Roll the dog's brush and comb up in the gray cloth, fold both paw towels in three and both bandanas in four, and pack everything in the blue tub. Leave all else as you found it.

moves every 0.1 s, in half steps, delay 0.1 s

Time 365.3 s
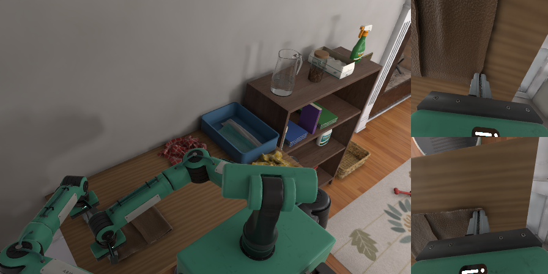C541 R429789408503600502421504438003e504713455 L395788448503600503422504438003e394705357

L500506500
R502506501
R504504502
L499506497
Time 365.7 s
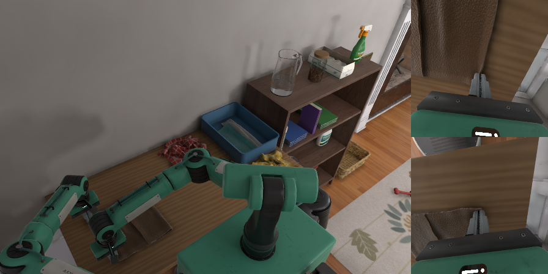C541 R429789408503600502421504438003e504713455 L395788448503600503422505438003e394705357

hold
R502504501 L499504497
hold
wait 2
R505496503 L500496500
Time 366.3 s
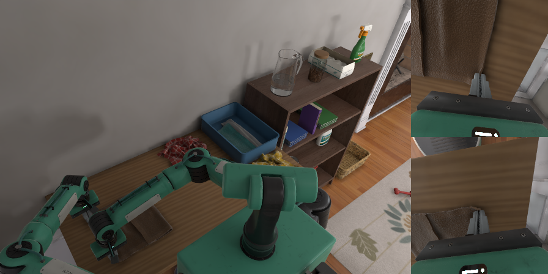C541 R429789408503600502421504438003e504713455 L395787448503600503422505438002e393705357

R508484506501500498500 L504486502
R512470511 L512472506497500501500
R519458512 L519458512
R525454513499498502500 L524450515498500504500
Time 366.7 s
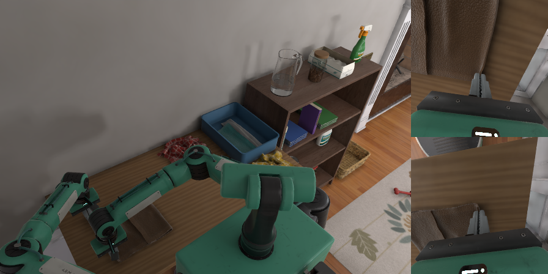C541 R430785409504600503421505438003e504711457 L396784449503600502422504438002e393704357

R524456515498500504500 L526452515497500505500
R525458517495500504500 L528458519495500504500
R527460521495500504500 L528460519495500504500
R529462522495500506500e534478538 L532464521495500506500e520476535
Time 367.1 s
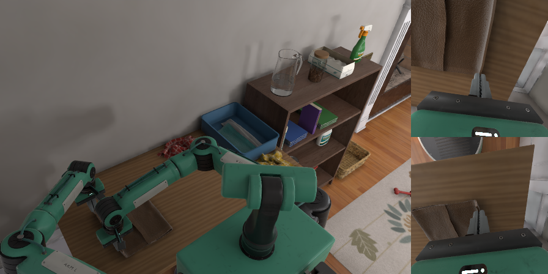C541 R435776413501600500422501438003e509707463 L401775453500600500422500438002e395699361

R532468521495500506500 L534468522494500508500
R534472522494500508500 L534470522493500510500
R535474525492500512500 L533474524492500512500
R535476525491500513500 L536476525491500513500
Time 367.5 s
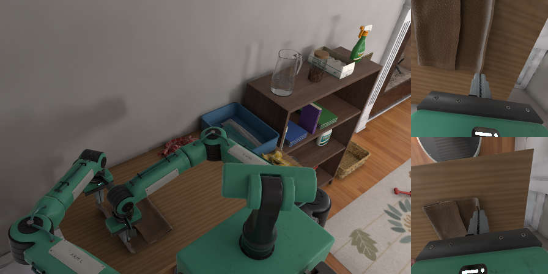C541 R441769418495600496422494438003e517703472 L408768457494600495422493438002e399694369

R536480525489500512500 L540480527490500515500
R538484526489500512500 L540482527490500515500
R538488526488500514500 L540486527488502514500
R538494526488500514500 L538494526488500514500e553492559
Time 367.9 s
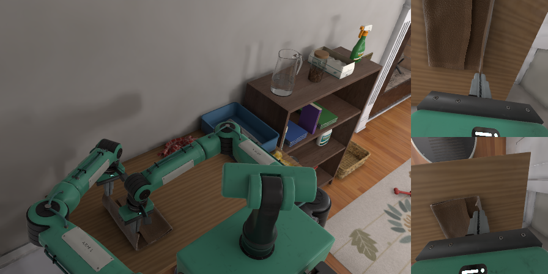C541 R449765423486598489423482439003e530703481 L415764464485598488423480439002e406691379

R538498526488500514500 L539500525490500515500
R537504528490500515500e571520528 L538504526490500515500
R535508527490500515500e573520524 L539508525490500515500
R535512525488500514500e575526521 L539512525490500515500
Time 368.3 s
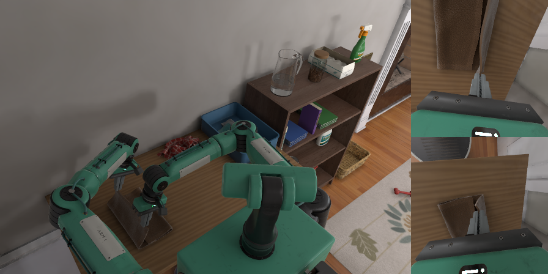C541 R456766430476595481425469441003e545707489 L423765470475595480426468441002e416690391

R535514525488500514500e574528518 L537514524490500515500
R533516524488500514500 L535516525490500515500
R532520521491500513500 L532520521491502513500
R528524519492500512500 L530526520492502512500
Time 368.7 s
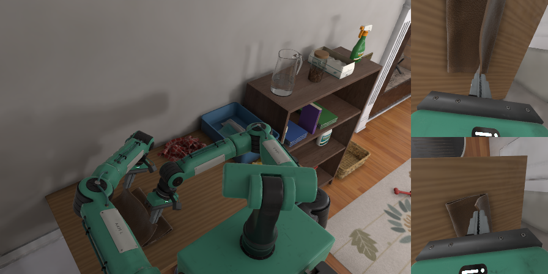C541 R463769435466590473429457444003e561712493 L431768476466590473430456444002e429694401

R527532518492500512500 L527532518492500512500
R525536517493500510500 L526534515492500512500
R523536516493500510500 L526536515493500510500
R521538515494500508500 L522538514495500509500
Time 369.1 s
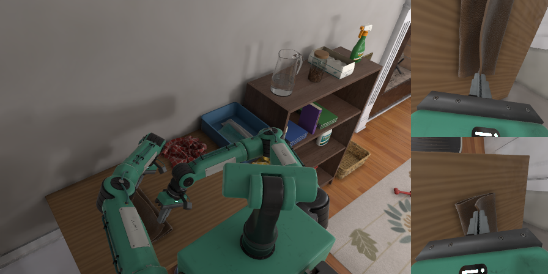C541 R469776440460586468433449447003e574719494 L436775480459585467433447447002e442701409

R519538512495500506500 L520538510496500507500
R513530509 L514530507
R507518504499500502500 L508518502
R503508499 L502506496
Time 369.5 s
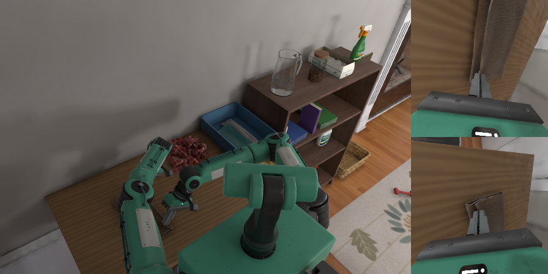C541 R473783443457583465435445448003e582724493 L440783483456583465435444449002e455710413

R499502497 L500500496
hold
hold
R501498498
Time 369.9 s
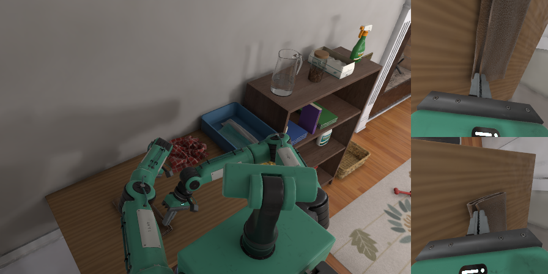C541 R473784443457583465435445449003e582724493 L440784483456583465435444449002e456711413

hold
L499498493
R497498496 L496498491
hold
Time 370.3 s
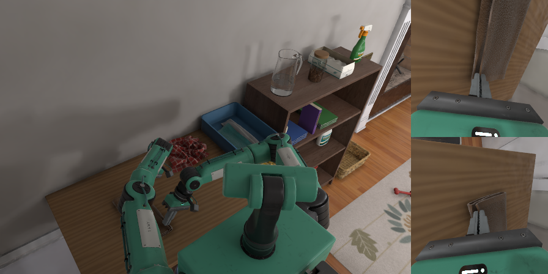C541 R473784443457583465435445449003e582724493 L440784483456583465435444449002e456710413

hold
hold
R500498496500500500513 L502498496499500502513
L500498496
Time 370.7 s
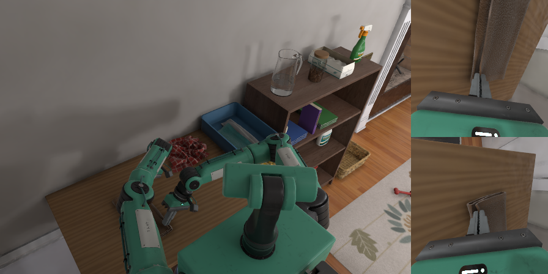C541 R473784443457583465435445449003e582724493 L440784483456583465435444449002e455710413

hold
hold
hold
hold
R505496503 L507494499501500498500
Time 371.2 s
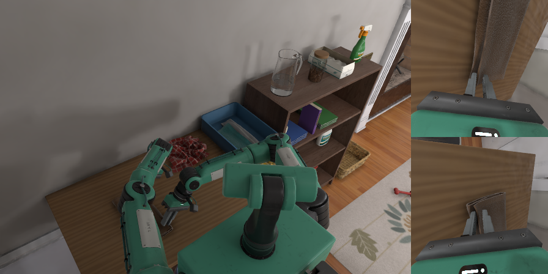C541 R473784442457583465435445449016e582724493 L440784483455582464436443449015e456711413

R511494505e510488503 L513492505
R516488508503500499500 L520486510504500497500
R520484510504500497500 L522482509505502496500
R516484508504498497500 L517476506505500496500
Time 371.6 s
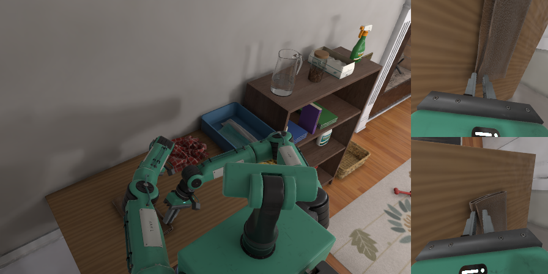C541 R474783444457583466435445448016e584722493 L442783485457583465435444448015e459710414

R512482504505496496506 L511474501505498494503
R507478499513492489500 L503470495513494489500
R504472497522486484505 L493464487520488483500e419454479
R500470496525482481500 L483458480523484481500e405448467
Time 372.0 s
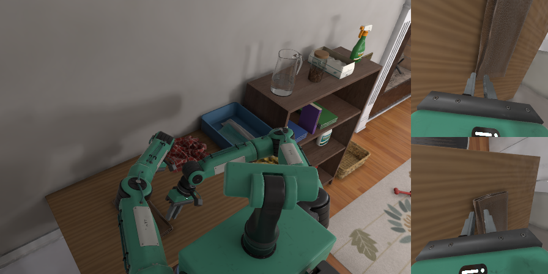C541 R478779446463588470434452442027e584719494 L445777486463588471433453443018e453706413

R501472494525480481505 L481458475523482481506
R501480494523480482500 L481464475521482481500
R499488493521478486500 L480472474518480482500
R497494492518472491500 L475480469515474488500
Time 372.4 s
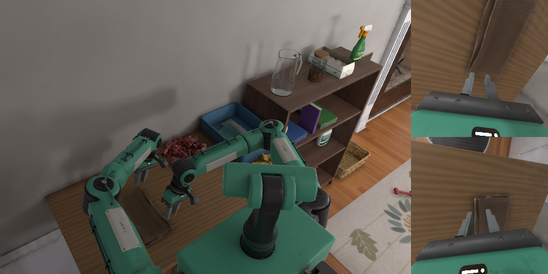C541 R477774445478596482439472426032e573710495 L441769482477596482436472428024e433696404

R494498490515468497506 L471482465511470492500
R493500487513466497500 L467484463508470493500
R491500486513466497500 L466486462508470493500
R489500487513468497500 L461488458510468494500e448492453
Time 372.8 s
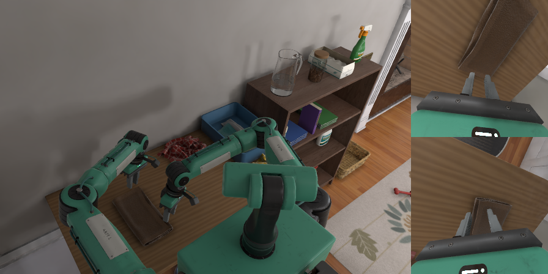C541 R476774444483598487455481413038e566707495 L436766476486598486449481416024e420694395

R488500485513468497507 L459488457509468496500e452488453
R488500485514466498500 L458488454507470495500
R489502486514466498500 L458490454508470493500
R489498487513468497500 L456490455510468494500
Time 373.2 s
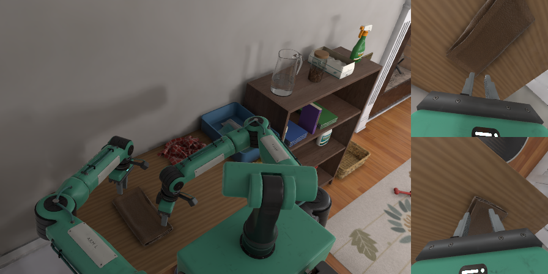C541 R474774441487599493478490403045e558705493 L427764467492599490469488406024e409691383

R487500486513468497508e463482492 L456492455509470496500
R487500486513466497500e464484491 L458494456507470495500e465500446
R489500487513466497500 L459494457508470493504e466496444
R489500487512466499500 L458494458507468495500
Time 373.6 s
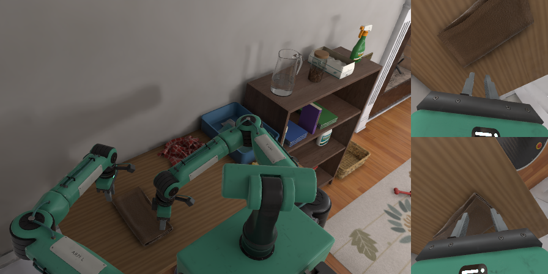C541 R471774438490600500505500400053e551702491 L417762457498600497494497400024e400692370

R489504486510466498500 L460500459505468498500
R490506488510466498500 L460498459503470499500
R490510488509466496500 L460498459501470498500
R489514490509466496500 L462498460500468500500
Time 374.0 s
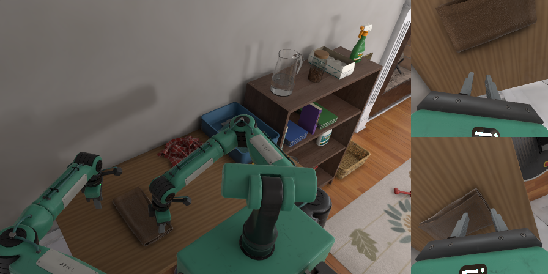C541 R468776436491599505530507405053e545701489 L408762448500600500517500401028e394691358

R488516489506466496500 L462500460500468500500
R490520488506466496500 L462498460498470499500e488498467
R490520488508468497500 L463498463498472499500e490494468
R493516492505474498500 L472496472500478500500
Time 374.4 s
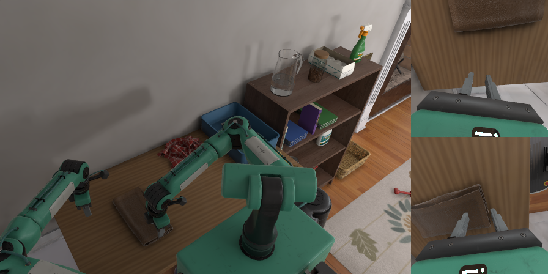C541 R465780434493599508553511416053e539701486 L400762439501600500539500408028e390691349

R496510494503484499500 L482498482499484502500
L495498493
R502500501502498501500
hold
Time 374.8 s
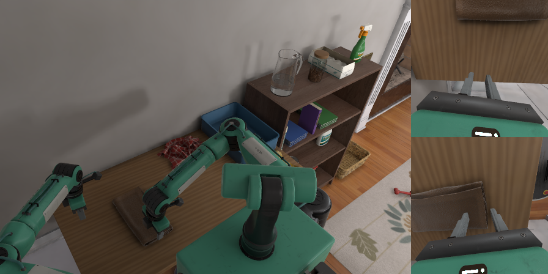C541 R464782433492599509561512422053e536702485 L396763436500600500547500412028e389690345

R503498499500500500500
hold
L503496499
L504496500
R504498500 L505496503
hold
